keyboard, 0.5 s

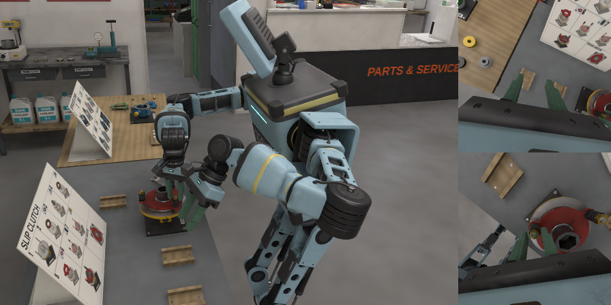R -163 713 1120, 0 100 0, -96 -1 29, 27. L -95 601 829, -46 86 -22, -44 0 90, 45. Base. Camera 855, 1 44 90, 100 -2 0

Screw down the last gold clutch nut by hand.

R> s1 q57
